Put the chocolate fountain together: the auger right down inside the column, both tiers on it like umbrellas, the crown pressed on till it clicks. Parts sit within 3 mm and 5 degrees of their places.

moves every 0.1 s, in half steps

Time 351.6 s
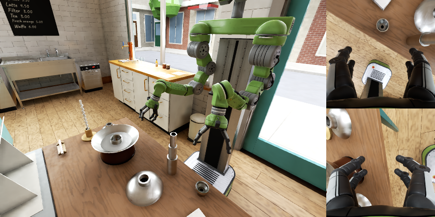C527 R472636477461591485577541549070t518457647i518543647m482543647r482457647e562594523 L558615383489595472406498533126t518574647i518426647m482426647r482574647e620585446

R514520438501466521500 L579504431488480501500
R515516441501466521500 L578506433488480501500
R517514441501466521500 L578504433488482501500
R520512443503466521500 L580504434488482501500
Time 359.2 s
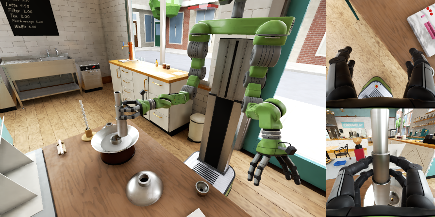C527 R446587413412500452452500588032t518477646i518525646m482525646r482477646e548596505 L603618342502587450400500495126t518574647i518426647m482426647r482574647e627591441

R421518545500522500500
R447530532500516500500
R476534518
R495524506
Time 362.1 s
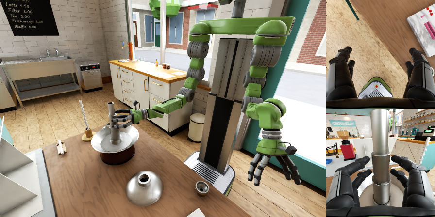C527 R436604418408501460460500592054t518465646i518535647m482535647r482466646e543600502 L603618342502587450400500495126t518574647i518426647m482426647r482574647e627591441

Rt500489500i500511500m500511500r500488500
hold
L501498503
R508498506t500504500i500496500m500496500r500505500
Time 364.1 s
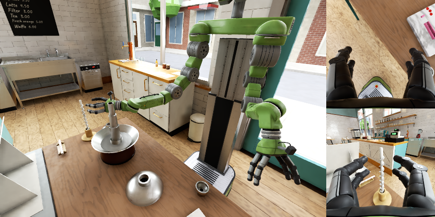C527 R392599451400500500500500600058t518463647i518537647m482537647r482463646e520590495 L603618342502587450400500495126t518574647i518426647m482426647r482574647e627591441

R474494503
hold
hold
hold
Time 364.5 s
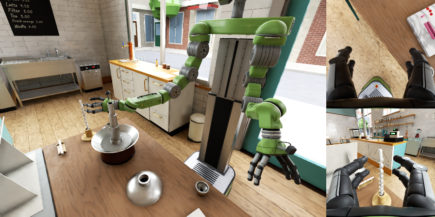C527 R390598452400500501501500600058t518463647i518537647m482537647r482463646e516588493 L603618342502587450400500495126t518574647i518426647m482426647r482574647e627591442

hold
hold
R501500498
hold
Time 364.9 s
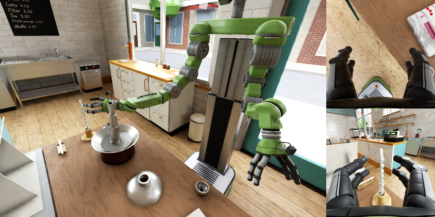C527 R389598451400500500500500600058t518463647i518537647m482537647r482463646e516588493 L603618342502587450400500495126t518574647i518426647m482426647r482574647e627591441

hold
hold
R488498503497500501500t500504500i500496500m500496500r500504501
R472498502t500505500i500495500m500495500
R462498502t500506499i500495499m500495499r500505500
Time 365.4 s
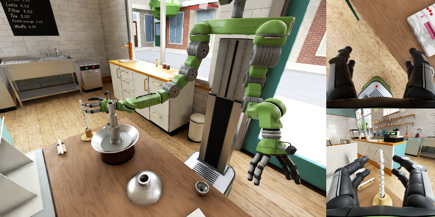C527 R387598451400500501501501600052t518466647i518535647m482535647r482466647e514587492 L603618342502587450400500495126t518574647i518426647m482426647r482574647e627591441

R462498502t500506500i500495500m500495500r500505500
R465498503t500506500i500495500m500495500r500506500
R472498502t500505500i500495500m500495500r500505500
R486496502t500506500i500495500m500495500r500505500
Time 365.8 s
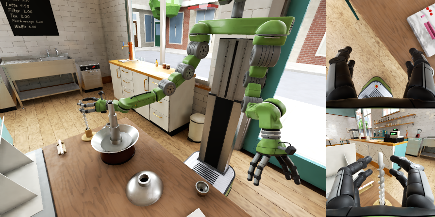C527 R379598451400500501501501600039t518473647i518529647m482529647r482472647e506581490 L603618342502587450400500495126t518574647i518426647m482426647r482574647e627591441

R497496501t500506500i500495500m500495500r500506500
Rt500505500i500495500m500495500
Rt500505500i500495500m500495500r500505500
Rt500505500i500495500m500495500r500506500
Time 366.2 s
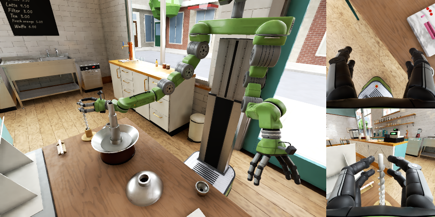C527 R378598451400500501501501600027t518480647i518523647m482523647r482478647e506581490 L603618342502587450400500495126t518574647i518426647m482426647r482574647e627591442

Rt500505500i500495500m500495500r500506500
Rt500505500i500495500m500495500r500506500
Rt500505500i500495500m500495500r500506500
Rt500505500i500495500m500495500r500506500
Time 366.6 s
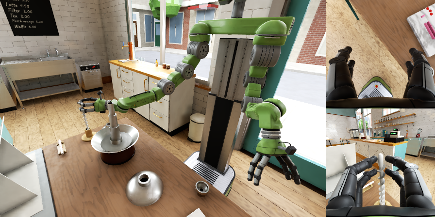C527 R378598451400500500500501600015t518487647i518517647m482518647r482484647e506581490 L603618342502587450400500495126t518574647i518426647m482426647r482574647e627591441

Rt500505500i500495500m500499500r500501500
Rt500503500i500495500r500500499
Ri500499500m500497499r500503499
Rt500507497i500490496m500487496r500513496
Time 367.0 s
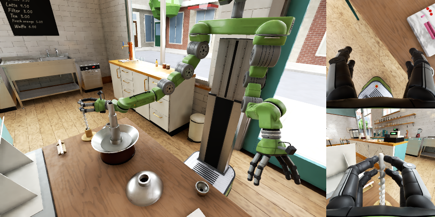C527 R378598451400500500500501600009t518489647i518514647m482519648r482485647e506581490 L603618342502587450400500495126t518574647i518426647m482426647r482574647e627591441

Rt500514493i500481491m500478491r500522491
Rt500518491i500475487m500472487r500527487
hold
Rt500516492r500525488
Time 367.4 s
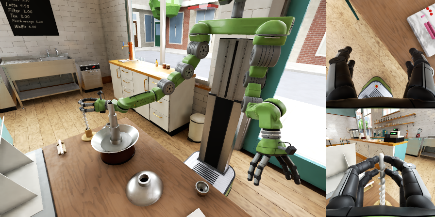C527 R378598451400500500500501600006t518491646i518513646m482517647r482487647e506581490 L603618342502587450400500495126t518574647i518426647m482426647r482574647e627591441

hold
hold
R505496504
hold
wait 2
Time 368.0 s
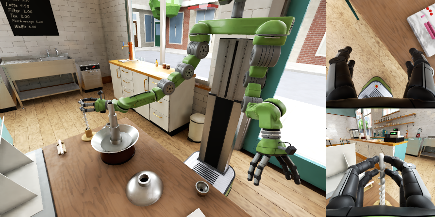C527 R378598452400500500500501600006t518491646i518513646m482517647r482487647e506581490 L603618342502587450400500495126t518574647i518426647m482426647r482574647e627591441

R502470501
R502444501
R504422502
R505416503
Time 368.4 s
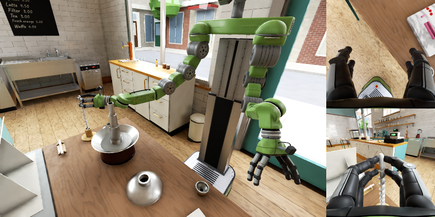C527 R378589452400500500500501600006t518491646i518513646m482517647r482487647e507580491 L603618342502587450400500495126t518574647i518426647m482426647r482574647e627591441

R511408501e506490501 Le499498497
R520408496500498500500e513494502
R537412487500492500500
R556414480500490500500
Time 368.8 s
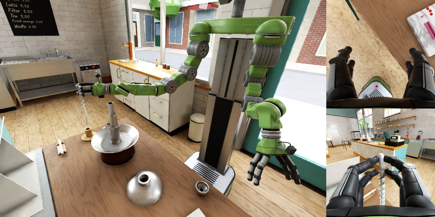C527 R382571450400500498498501600006t518491646i518513646m482517647r482487647e511578492 L603618342502587450400500495126t518574647i518426647m482426647r482574647e627590442

R570420478502488501500
R576416476501486503500
R577420472499484502500
R575420473499484502500
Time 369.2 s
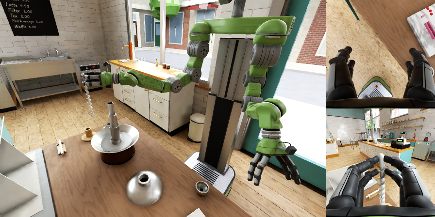C527 R397554444401500488488501599006t518491646i518513646m482517647r482487647e520578494 L603618342502587450400500495126t518574647i518426647m482426647r482574647e627590442

R575422473500486500500
R575422473500486500500
R577422472500486500500
R576422474500484500500
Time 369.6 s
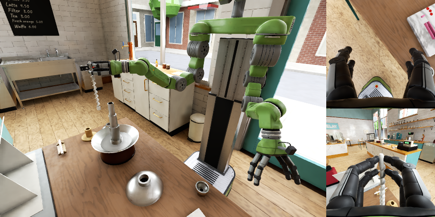C527 R413538438403500478478501597006t518491646i518513646m482517647r482487647e526576495 L603618342502587450400500495126t518574647i518426647m482426647r482574647e627590442

R575422473500484500500
R575422473500486500500
R575422473500486500500
R572428474500486500500
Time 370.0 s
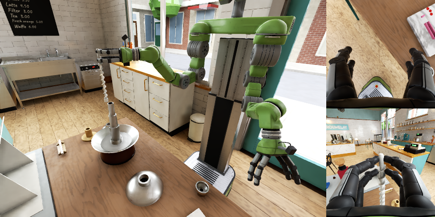C527 R428523431406500467467500594006t518491646i518513646m482517647r482487647e530571494 L603618342502587450400500495126t518574647i518426647m482426647r482574647e627590442

R560444480500488500500
R547464485500490500500
R528496491
R512520497500496500500
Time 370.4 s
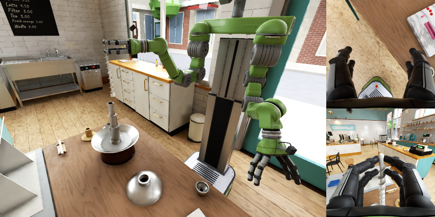C527 R438515427408500461461500592006t518491646i518513646m482517647r482487647e533569493 L603618342502587450400500495126t518574647i518426647m482426647r482574647e627590442

R504522502
hold
R501500503
hold
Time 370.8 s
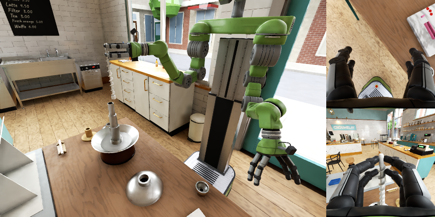C527 R438518427408500460460500592006t518491646i518513646m482517647r482487647e534571494 L603618342502587450400500495126t518574647i518426647m482426647r482574647e627590442

R503498499
R499498488
R497500479
R494500471
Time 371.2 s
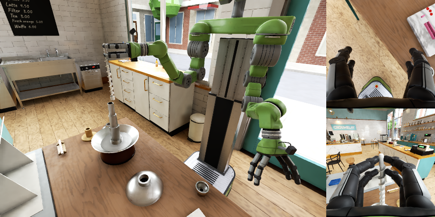C527 R438518425408500460460500592006t518491646i518513646m482517647r482487647e533570492 L603618342502587450400500495126t518574647i518426647m482426647r482574647e627590442

R495500469
R497500470
R498498477
R499498488
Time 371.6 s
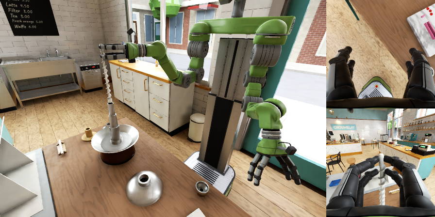C527 R437519418408500460460500592006t518491646i518513646m482517647r482487647e532568489 L603618342502587450400500495126t518574647i518426647m482426647r482574647e627590442

hold
hold
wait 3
R499500502m500472486r500524488
hold
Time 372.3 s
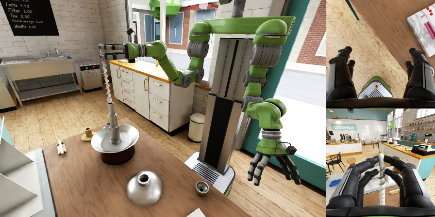C527 R436519417408500460460500592006t518491646i518513646m482517647r482487647e532568488 L603618342502587450400500495126t518574647i518426647m482426647r482574647e627590442

R500500504
hold
hold
R501504503
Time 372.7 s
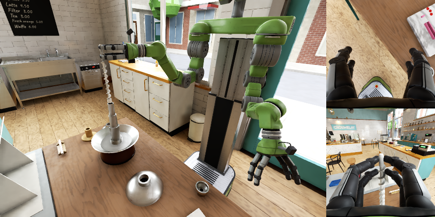C527 R436519418408500460460500592006t518491646i518513646m482517647r482487647e532568488 L603618342502587450400500495126t518574647i518426647m482426647r482574647e627590442

R504510502501500498500
R504512502
R504510502
R501506503
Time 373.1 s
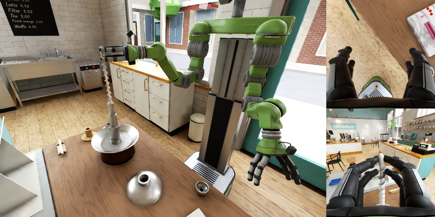C527 R437521417408501460460500592006t518491646i518513646m482517647r482487647e532569489 L603618342502587450400500495126t518574647i518426647m482426647r482574647e627590442

hold
hold
hold
R501522503
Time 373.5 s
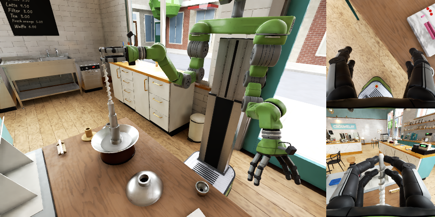C527 R437522417408501460460500592006t518491646i518513646m482517647r482487647e532569489 L603618342502587450400500495126t518574647i518426647m482426647r482574647e627590442

R501548503
R501572503
R504580502
R504586502
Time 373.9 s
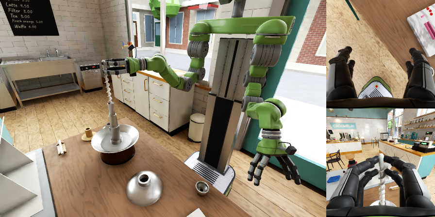C527 R437537417408501460460500592006t518491646i518513646m482517647r482487647e535576493 L603618342502587450400500495126t518574647i518426647m482426647r482574647e627590442

R502586501
R501586503
R502586501
R501586503
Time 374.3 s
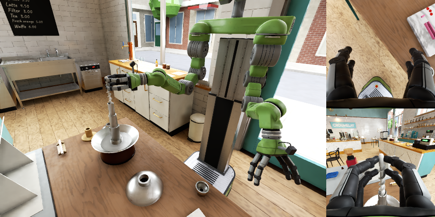C527 R437555417408501460460500592006t518491646i518513646m482517647r482487647e539584497 L603618342502587450400500495126t518574647i518426647m482426647r482574647e627590442

R502582501
R502570501
R502552501
R501528503
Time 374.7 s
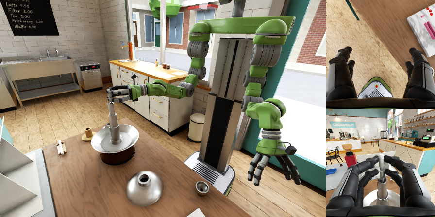C527 R437569417408501460460500592006t518491646i518513646m482517647r482487647e541589500 L603618342502587450400500495126t518574647i518426647m482426647r482574647e627590442

hold
hold
hold
Rm500505500r500496499
Rm500504499
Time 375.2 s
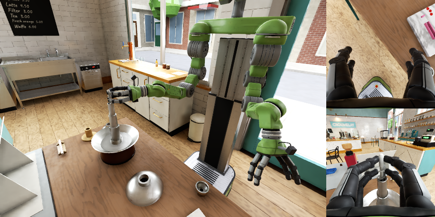C527 R437569417408501460460500592006t518491646i518513646m482519647r482486646e541589500 L603618342502587450400500495126t518574647i518426647m482426647r482574647e627590442

Rm500504499r500496499
Rt500515492m500505499r500496499
Rm500507500r500494500
Rm500508501r500492501
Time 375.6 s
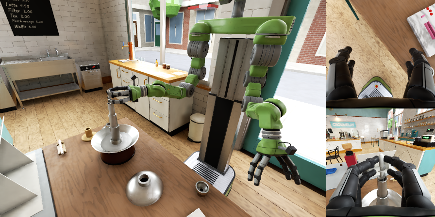C527 R437569417408501460460500592006t518491646i518513646m482525646r482480645e541589500 L603618342502587450400500495126t518574647i518426647m482426647r482574647e627590442

Rm500508501r500492501
hold
hold
hold
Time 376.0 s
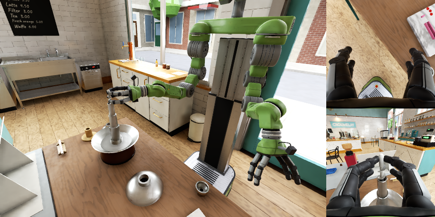C527 R437569417408501460460500592006t518491646i518513646m482531647r482474646e541589500 L603618342502587450400500495126t518574647i518426647m482426647r482574647e627590442

R502514501
R502532501
R501538503
R501530503
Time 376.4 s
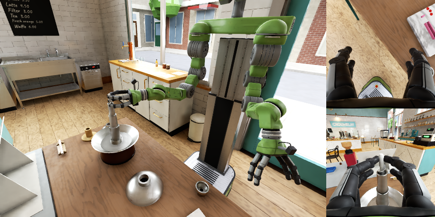C527 R437575417408501460460500592006t518491646i518513646m482531647r482474646e542591501 L603618342502587450400500495126t518574647i518426647m482426647r482574647e627590442

R501524503
R504518502
R503516504
R501514503
